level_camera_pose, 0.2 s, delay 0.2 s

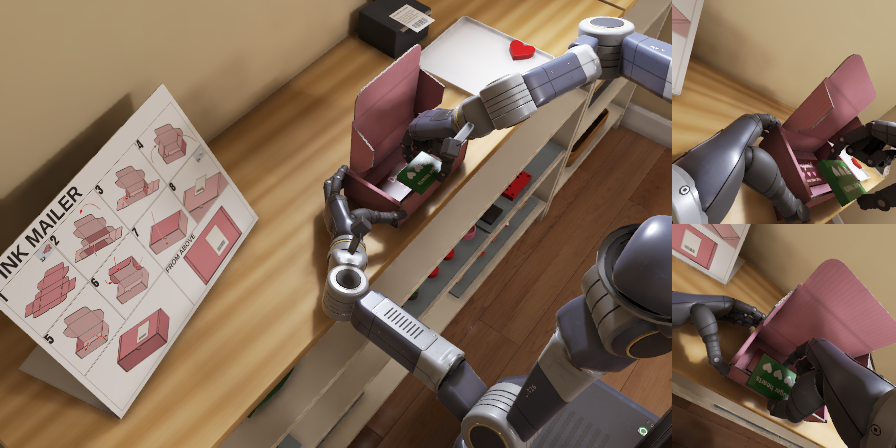R 166 924 857, 0 100 0, -77 0 64, 34, tips 15 13 124, 15 78 125, 6 45 63, -10 42 56, -22 42 50. L 76 965 832, 64 22 73, 74 6 -67, 96, tips 15 22 118, 21 -115 119, 4 -112 122, -12 -110 120, -29 -106 101. Base. Camera 1816, 1 79 62, 100 -1 0
R542731464500600500423500564034t500500500i500500500m500500500r500500500l500500500 L519741458564522573574506433096t500500500i500500500m500500500r500500500l500500500 B500500500

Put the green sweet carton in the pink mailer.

R531737469500600500423500564019t500509499i501491499r500500501 L519741458564522573574505433096t499492503i499509504m500504501r500507502
